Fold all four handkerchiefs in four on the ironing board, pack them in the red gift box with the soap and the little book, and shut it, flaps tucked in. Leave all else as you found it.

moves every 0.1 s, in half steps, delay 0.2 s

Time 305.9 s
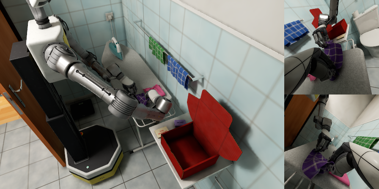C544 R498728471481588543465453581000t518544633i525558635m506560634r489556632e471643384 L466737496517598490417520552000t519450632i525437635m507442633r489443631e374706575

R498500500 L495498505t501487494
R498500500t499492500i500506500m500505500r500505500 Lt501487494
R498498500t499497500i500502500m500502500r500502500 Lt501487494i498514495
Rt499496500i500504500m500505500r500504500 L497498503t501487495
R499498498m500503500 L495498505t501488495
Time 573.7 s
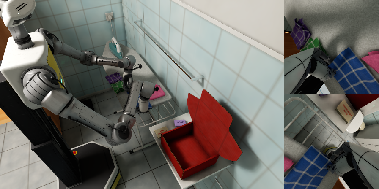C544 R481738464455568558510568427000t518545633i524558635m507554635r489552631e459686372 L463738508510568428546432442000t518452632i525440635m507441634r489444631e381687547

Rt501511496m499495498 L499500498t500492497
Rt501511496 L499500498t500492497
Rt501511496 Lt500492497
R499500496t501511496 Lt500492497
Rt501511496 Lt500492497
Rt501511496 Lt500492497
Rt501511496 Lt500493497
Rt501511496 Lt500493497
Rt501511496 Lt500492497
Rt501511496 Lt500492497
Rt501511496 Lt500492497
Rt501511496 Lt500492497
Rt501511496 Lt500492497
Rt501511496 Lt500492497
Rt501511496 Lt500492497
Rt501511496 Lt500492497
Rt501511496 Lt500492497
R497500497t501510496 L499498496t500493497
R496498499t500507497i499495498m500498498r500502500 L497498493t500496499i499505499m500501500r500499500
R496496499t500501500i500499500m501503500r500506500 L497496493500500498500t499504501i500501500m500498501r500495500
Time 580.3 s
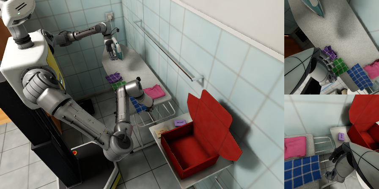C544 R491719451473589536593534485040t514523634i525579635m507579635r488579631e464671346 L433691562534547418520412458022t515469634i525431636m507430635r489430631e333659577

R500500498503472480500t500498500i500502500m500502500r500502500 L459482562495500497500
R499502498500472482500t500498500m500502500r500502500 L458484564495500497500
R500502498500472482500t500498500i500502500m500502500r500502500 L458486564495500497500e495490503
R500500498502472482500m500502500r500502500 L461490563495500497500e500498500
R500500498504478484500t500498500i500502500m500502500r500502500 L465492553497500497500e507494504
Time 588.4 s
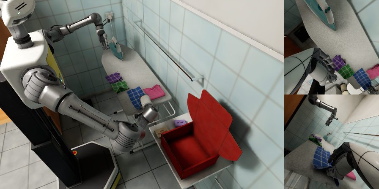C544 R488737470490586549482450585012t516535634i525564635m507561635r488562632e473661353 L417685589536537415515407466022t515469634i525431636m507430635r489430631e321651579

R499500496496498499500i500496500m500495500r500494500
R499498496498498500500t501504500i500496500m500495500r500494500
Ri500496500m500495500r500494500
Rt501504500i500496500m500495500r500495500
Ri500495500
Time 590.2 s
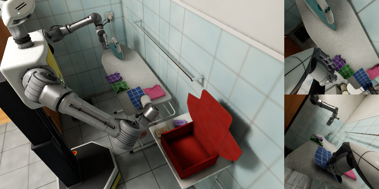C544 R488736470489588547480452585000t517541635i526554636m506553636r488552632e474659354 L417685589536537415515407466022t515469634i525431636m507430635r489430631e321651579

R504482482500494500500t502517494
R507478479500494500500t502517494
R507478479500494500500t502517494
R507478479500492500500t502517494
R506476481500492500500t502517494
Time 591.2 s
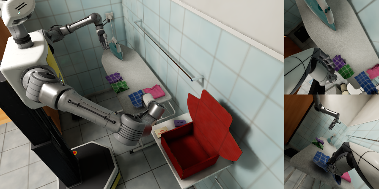C544 R491725461486589543471454584000t517541635i526554636m506553636r488552632e479645350 L417685589536537415515407466022t515469634i525431636m507430635r489430631e321651579

R505476481496496499500t502517494
R504476482496496499500t502517494
R504478482496496499500t502517494
R503484488496496499500t502517494
R502490490t502517494
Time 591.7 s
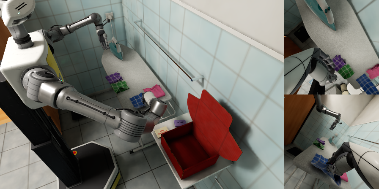C544 R493719457486591539468458585000t517541635i526554636m506553636r488552632e481636349 L417685589536537415515407466022t515469634i525431636m507430635r489430631e321651579

Rt502517494
Rt502517494
Rt502517494
Rt502517494
Rt502517494
Rt502517494
R499500496t502517494
R500500492t502517494
R501500486498498500500t502517494
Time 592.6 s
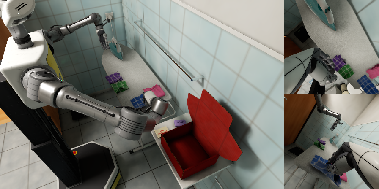C544 R494718456485591538467459585000t517541635i526554636m506553636r488552632e481634349 L417685589536537415515407466022t515469634i525431636m507430635r489430631e321651578

R504502482t502517494
R507500479496498499500t502517494
R508500475496498499500t502517494
R507500477494498499500t502517494
R505500479493496496500t502517494
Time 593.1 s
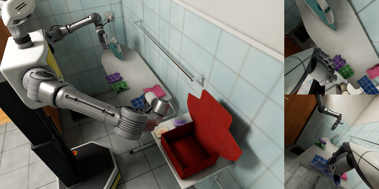C544 R496717452485592535465462586000t517541635i526554636m506553636r488552632e481632348 L417685589536538415515407466022t515469634i525431636m507430635r489430631e321651578

R503498488491496496500t502517494
R499498498487498495500t502517494
R494496509481500492500t502517494
R491494514479500491500t502517494
R487492520479500491500t502517494
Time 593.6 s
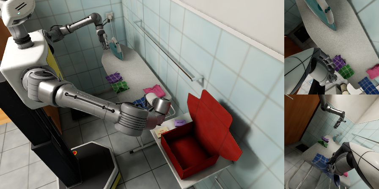C544 R497717450488596527462471588000t517541635i526554636m506553636r488552632e483625351 L417685589536538415515407466022t515469634i525431636m507430635r489430631e321651578

R487494522479500491500t502517494
R486496524479500491500t502517494
R488500524479500493500t502517494
R486504524479500493500t502517494
R486506524479500491500t502517494
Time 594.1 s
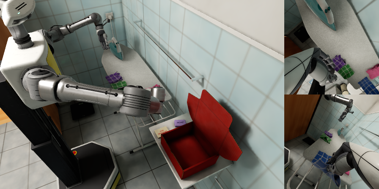C544 R494716455496600508461491592000t517541635i526554636m506553636r488552632e487613364 L417685589536538415515407466022t515469634i525431636m507430635r489430631e321651579

R486508525479498491500t502517494
R485512527479498491500t502517494
R483514527479500491500t502517494
R484514525481500492500t502517494
R486514525481500492500t502517494
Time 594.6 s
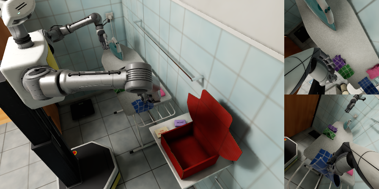C544 R491719462504599490461511591000t517541635i526554636m506553636r488552632e489603385 L417685589536538415515407466022t515469634i525431636m507430635r489430631e321651579

R486514524481500492500t502517494
R486514524481500492500t502517494
R486514524481500492500t502517494
R486516524481500492500t502517494
R487516522483500492500t502517494e469512598
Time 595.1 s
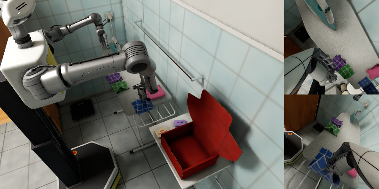C544 R488723469511595471462531587000t517541635i526554636m506553636r488552632e484597409 L417685589536538415515407466022t515469634i525431636m507430635r489430631e321651579

R487518520483500492500t502517494e470522585
R487518520483500492500t502517494e471532580
R487520520481500492500t502517494e470538575
R487520520481498492500t502517494e470540569
R487520520483498492500t502517494e468544568
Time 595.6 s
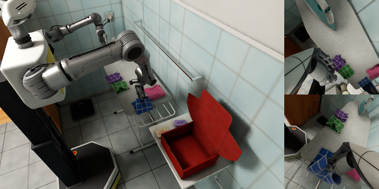C544 R485727475518588457465547581000t517541635i526554636m506553636r488552632e478599427 L417685589536538415515407466022t515469634i525431636m507430635r489430631e321651579

R487518520483500492500t502517494e467544562
R488518516483500492500t502517495e471552555
R489516512485500492500t502517495e473548547
R491514510489500493500t502517494e477546536
R494512507491500496500t502517494
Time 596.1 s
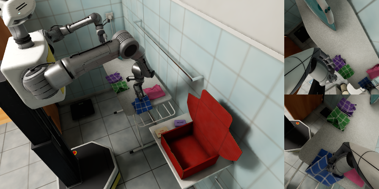C544 R483732480524579444468561573000t517542635i526554636m506553637r488552632e471605440 L417685589536538415515407466022t515469634i525431636m507430635r489430631e321650578

R495508503t502517494
R496504501497500497500t502517494e491534514
Rt502517494e496534507
Rt502517494
Rt502517494
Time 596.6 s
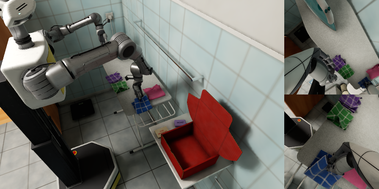C544 R482734482525576440470565570000t517542635i526554636m506553637r488552632e469609443 L417685589536538415515407466022t515469634i525431636m507430635r489430631e321651579

Rt502517494
Rt502517494
Rt502517494
Rt502517494
R497502497500498500500t502517494
R494506499498494500500t502517494
R489510502496490499500t502517494e491544514
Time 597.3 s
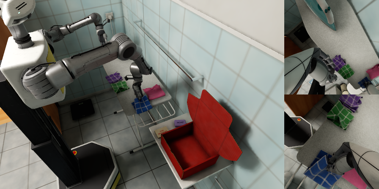C544 R482734482526576440470565569000t517542635i526554636m506553637r488552632e469609443 L417685589536537415515407466022t515469634i525431636m507430635r489430631e321651578

R487510503497490497500t502517494e491544514
R487510503497488497500t502517494e488542516
R490506500497488497500t502515495i497491497m500494497e489536514
Rt501509497i498497499m500499498r500504500e495534505
R499500498t500501499i499504500m500505499r500509500
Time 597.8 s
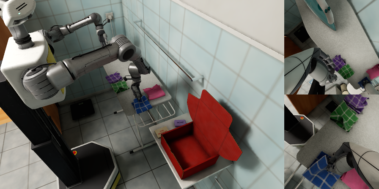C544 R479736484533573440464568564000t517542635i526555636m506553637r488552632e467612445 L417685589536538415515407466022t515469634i525431636m507430635r489430631e321651579

Rt500498499i499507500m500508499
Ri500508499m500508499r500506500
Rm500504500
Ri500503500m500501500
Ri500500501
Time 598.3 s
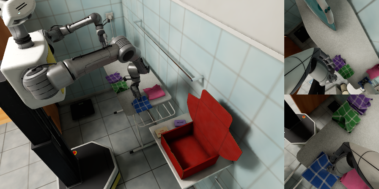C544 R479736484533573440464568563005t517540634i525561635m506562635r488561632e468613444 L417685589536538415515407466022t515469634i525431636m507430635r489430631e321651579

Rt500497500i500501500m500502500r500503500
R497498495e498528501
Ri500502500m500503500r500503500e500532500
R499498496t499497500i500503500m500503500r500503500
R499496498i500503500r500503500e500534502
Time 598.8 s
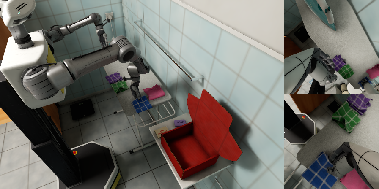C544 R479736484533573440464568564011t516537634i525564635m506564635r488565632e468613444 L417685589536537415515407466022t515469634i525431636m507430635r489430631e321651579

R499496498t499496500i500505500m500504500r500504500e501532496
Re498530500
Ri500502500
Rt500499500
hold
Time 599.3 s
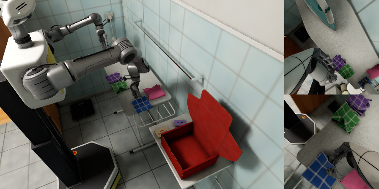C544 R479735484533573440464568564020t516532634i525569635m506569635r488569632e470614442 L417685589536538415515407466022t515469634i525431636m507430635r489430631e321651579

Rt500498500i500502500m500502500r500502500
Re498534501
R497500497i500501500m500501500
hold
R499498498e497536505
Re498534501
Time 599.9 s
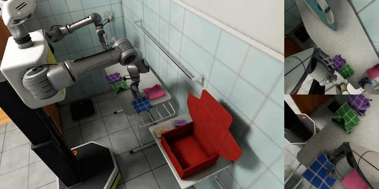C544 R479735484533573440464568564024t515531634i525571635m506571635r488571632e470615441 L417685589536538415515407466022t515469634i525431636m507430635r489430631e321651579

R499500496
hold
hold
R496498501e494536507
R492498508502502500500t500499500i500501500m500501500e495540505
R489494520504504501500e492540506
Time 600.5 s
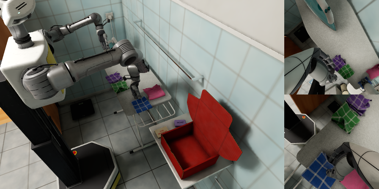C544 R479735485533573440464568563024t515531634i525571635m506571635r488571632e471617440 L417685589536537415515407466022t515469634i525431636m507430635r489430631e321651578

R485490527504504501500t500498500i500502500m500502500r500502500e489542510
R486486525506506501500i500501500m500501500
R490482518508506502500i500501500m500501500r500502500
R495476511513506505500t500497500i500503500m500503500r500503500
R497474505515506508500t500499500i500502500m500502500r500501500
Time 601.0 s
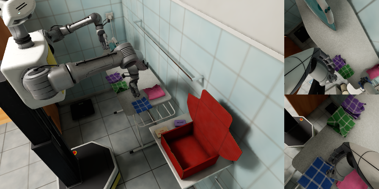C544 R476733491530576442466565567027t515529634i525572635m506573635r488573632e472618439 L417685589536537415515407466022t515469634i525431636m507430635r489430631e321651579

R500472500517506508500t499496500i500504500m500504500r500504500
R500470498517508508500t500498500i500501500m500501500r500501500
R501470496519508506500t499495500i500504500m500504500r500504500
R502472490521508507500t500499500i500501500m500501500r500501500
R507474479522508509500t499496500i500504500m500504500r500504500
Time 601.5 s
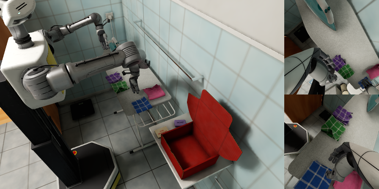C544 R476726494521585452466553578035t514525634i525576635m506576635r488577632e477613430 L417685589536537415515407466022t515469634i525431636m507430635r489430631e321651579

R512474468524508510500t500499500i500501500m500501500r500501500
R514476458524508510500t499496500i500504500m500504500r500504500
R514478456521508509500t500499500i500501500m500501500r500501500
R513486464515506506500t499496500i500504500m500504500r500504500
R508492475509504504500t499496500r500504500
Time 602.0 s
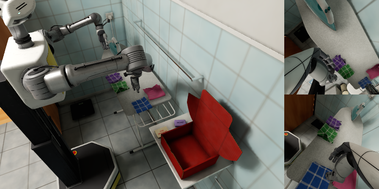C544 R478719488511595470469532589044t514521634i525581635m507581635r488581632e486610409 L417685589536537415515407466022t515469634i525431636m507430635r489430631e321651579

R503498486i500503500m500503500
hold
hold
hold
R501500486504502499500
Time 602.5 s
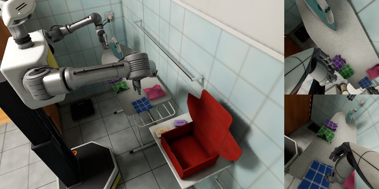C544 R480717484508596475470526592051t513517634i525584635m507585635r488585632e487610403 L417685589536537415515407466022t515469634i525431636m507430635r489430631e321651579

R506500475510504500500t500499500i500501500m500501500
R514502456516504504500i500502500m500502500r500501500
R520504439521506505500i500501500m500501500
R525508430527508506500t500498500i500502500m500502500r500502500
R523512429531510507500m500501500
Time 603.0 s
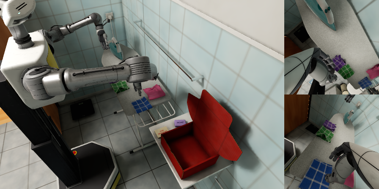C544 R482717479506598483472518594053t513516634i525586635m507586635r488586632e489614389 L417685589536537415515407466022t515469634i525431636m507430635r489430631e321651579

R521518435531510507500t500497500i500503500m500503500r500503500
R517520444531510507500t500499500i500501500m500501500r500501500
R514522458533510508500t500497500i500503500m500503500r501503500
R510524467533508508500t500499500i500501500m500501500r501501500
R505528477531508507500t500498500i500502500m500502500r500502500
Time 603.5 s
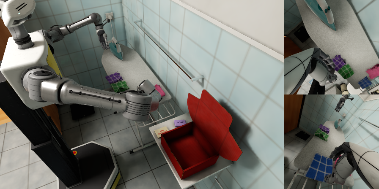C544 R488721465499600510480490597058t513514634i525588635m507588635r488589632e483636355 L417685589536538415515407466022t515469634i525431636m507430635r489430631e321651579

R501532486534510506500
R499540494534510504500
R501550496534510504500
R501558496534510502500
R501562496533510501500
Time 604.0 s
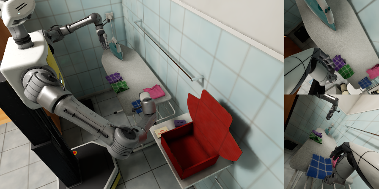C544 R489729462496591541489459591062t512512634i525590635m507591635r488591632e465666342 L417685589536537415515407466022t515469634i525431636m507430635r489430631e321651579

R500562502528508502500
R498558510524506502500
R495546513516504500500
R492532515508502500500
R494516509
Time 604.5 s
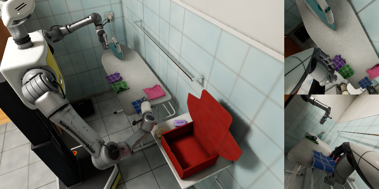C544 R490743464497580560495440580063t512512634i525590635m507591635r488591632e446690348 L417685589536538415515407466022t515469634i525431636m507430635r489430631e322651579

hold
hold
R499500498
R498500501
R498500508
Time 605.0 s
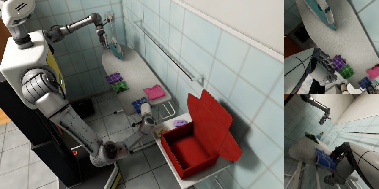C544 R489745466497579562495438579063t512512634i525590635m507591635r488591632e445692350 L417685589536538415515407466022t515469634i525431636m507430635r489430631e322651579

R497500514
R496500516
R497500514i500499500m500499500
R498496508
R498490501t500502500i500498500m500498500r500498500
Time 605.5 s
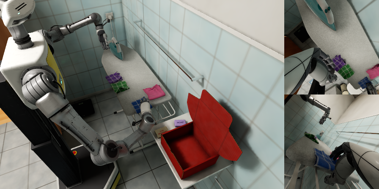C544 R489745469497579561495438579063t512512634i525590635m507591635r488591632e446692352 L417685589536537415515407466022t515469634i525431636m507430635r489430631e322651579

R499482498t500504500m500499500
R499478496t500508500i499496500m500498500r500496500
R499482496498498500500t500501500i500497500m500497500r500498500
R499486498t500501500i500499500m500499500r500496500
R499490498496496501500t500506499i500496500m500497500r500494500
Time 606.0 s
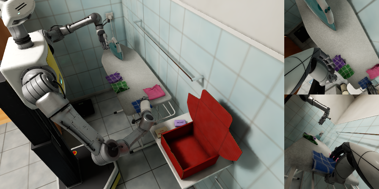C544 R489741470497579561495439579054t513517634i525587635m507588635r488588632e448690351 L417685589536537415515407466022t515469634i525431636m507430635r489430631e322651579

R497492497496496501500t500503500i500497500m500497500r500497500
R497494497496496499500t501503500i500495500m500495500r500497500
R497494497498496500500t500503500i500495500m500495500r500496500
R499494498498494500500t501504500i500495500m500495500
R498494500498494500500t500502500i500498500m500499500r500495500
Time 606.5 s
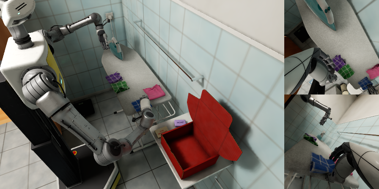C544 R488739470495581558492442581046t514520634i525582636m507583635r489582632e451687350 L417685589536537415515407466022t515469634i525431636m507430635r489430631e322651579

R498494500496496501500t500507499i500496499m500498499r500495500
R496496499496496501500t500501500i500497500m500497500r500497500
R499496498496496499500t501503500i500496500m500495500r500497500
R499496498498496500500t500503500i500496500r500496500
R499496498498494500500i500495500m500495500r500496500
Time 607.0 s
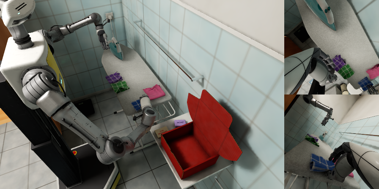C544 R488738470492583555489445582034t514525634i525575635m507577635r489575632e455683350 L417685589536537415515407466022t515469634i525431636m507430635r489430631e322651579

R497498497496494499500t501503500i500496500m500495500r500495500
R499498498494496499500t500503500i500496500m500495500
R499496498496496499500t500503500i500495500m500495500r500496500
R499496498496496499500t501503500m500495500r500496500
R499498498496496499500t501505500i500495500m500495500r500495500
